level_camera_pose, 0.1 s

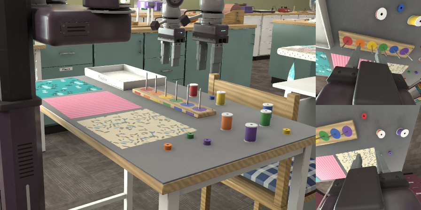R 149 205 1122, 0 100 0, 60 0 -80, 43. L 51 243 1415, 0 100 0, 60 0 -80, 46. Base. Camera 378, 1 28 96, 100 -3 0
R537551530500600500560500420043 L513561604500600500560500420046 B500500500

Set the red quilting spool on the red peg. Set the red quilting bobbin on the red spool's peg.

R544556535499600500560500420034 L522561607500600500559500420046
